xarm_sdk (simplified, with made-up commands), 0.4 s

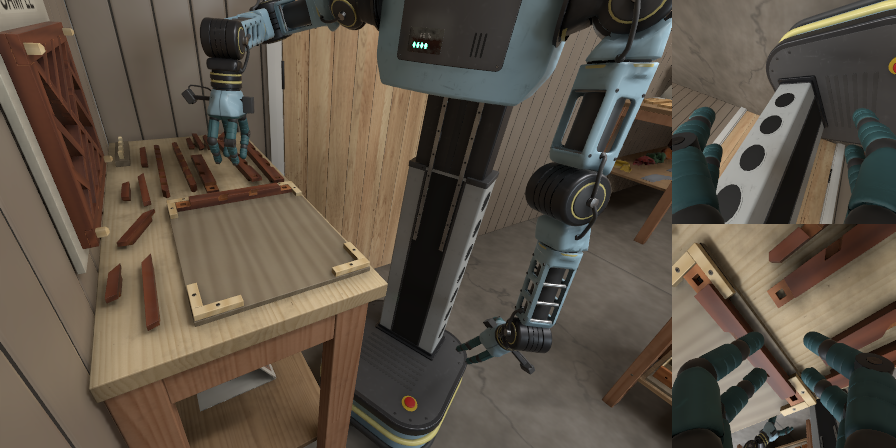R 340 -349 959, 8 4 -100, -84 -54 -9, 32, tips 19 -24 131, 19 24 131, -19 24 131, -19 -24 131. L 25 231 518, -51 -32 -80, 84 -37 -39, 112, tips 19 66 131, 19 -66 131, -19 -66 131, -19 66 131. Base. Camera 760 237 1220, -70 -49 -52, -60 80 6
right.set_servo_cartesian([339.7, -349.1, 958.5, -174.9, -0.8, -57.5])
right.set_gripper_position(245)
right.move_thumb(18.6, -24.2, 131.4)
right.move_index(18.6, 24.2, 130.9)
right.move_middle(-18.6, 24.2, 131.0)
right.move_ring(-18.6, -24.0, 131.1)
left.set_servo_cartesian([25.2, 231.0, 518.3, -154.2, 27.0, 78.8])
left.set_gripper_position(850)
left.move_thumb(18.6, 66.0, 131.1)
left.move_index(18.6, -66.1, 131.0)
left.move_middle(-18.6, -66.1, 131.0)
left.move_ring(-18.6, 66.0, 131.1)
base.move(0.0, 0.0, 0.0)

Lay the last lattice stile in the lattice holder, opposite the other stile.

right.set_servo_cartesian([320.7, -483.1, 934.3, -172.9, -0.8, -104.8])
right.set_gripper_position(244)
right.move_index(18.6, 24.0, 130.9)
right.move_middle(-18.6, 24.0, 131.0)
right.move_ring(-18.6, -23.3, 131.0)
left.set_servo_cartesian([25.7, 231.4, 518.4, -154.0, 27.1, 78.9])
left.move_thumb(18.6, 66.1, 131.0)
left.move_ring(-18.6, 66.1, 131.0)
base.move(0.0, 0.1, 0.0)
